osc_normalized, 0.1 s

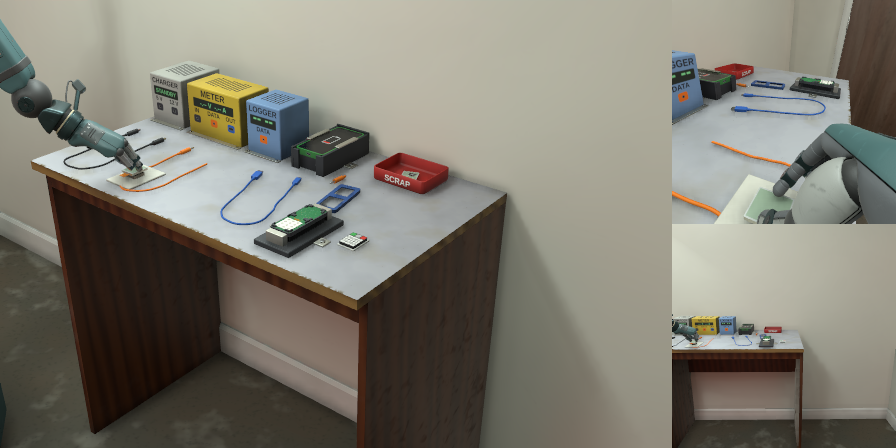R 491 507 832, -8 59 -81, 99 15 0, 9, tips 16 28 124, 16 60 125, 7 44 67. Base. Camera 1935 -286 1538, -64 61 -47, 69 72 0

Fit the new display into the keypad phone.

[0.000, 0.000, 0.013, 0.000, 0.000, 0.000, 1.00, 0.000, 0.000, 0.000, 0.000, 0.000, 0.000, 0.000, 0.000, 0.000, 0.000, 0.000, 0.000]
